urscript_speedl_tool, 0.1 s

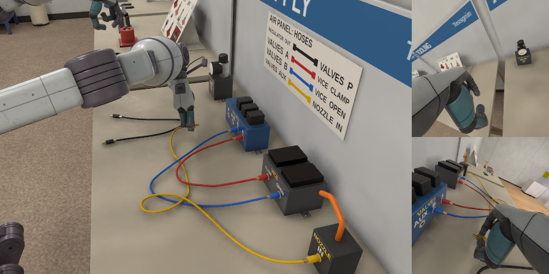R -57 639 997, 14 99 -3, 1 -3 -100, 0, tips 25 42 133, 27 70 136, 9 56 78. L -380 395 1334, 1 100 0, -66 0 -75, 13, tips 24 -35 133, 26 -82 135, 8 -54 93. Base. Camera 678, 0 56 83, 100 1 0

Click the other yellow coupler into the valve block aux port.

speedl(in_tool([0.086, -0.011, 0.022, 0.01, 0.00, -0.09]), a=5) # right
rq_move(255) # right
set_thumb([0.000, 0.000, 0.000]) # right
set_index([0.000, 0.000, 0.000]) # right
set_middle([0.000, 0.000, 0.000]) # right
speedl(in_tool([0.000, 0.000, 0.000, 0.00, 0.00, 0.00]), a=5) # left
rq_move(226) # left
set_thumb([0.000, 0.000, 0.000]) # left
set_index([0.000, 0.000, 0.000]) # left
set_middle([0.000, 0.000, 0.000]) # left
set_base([0.000, 0.000, 0.00])
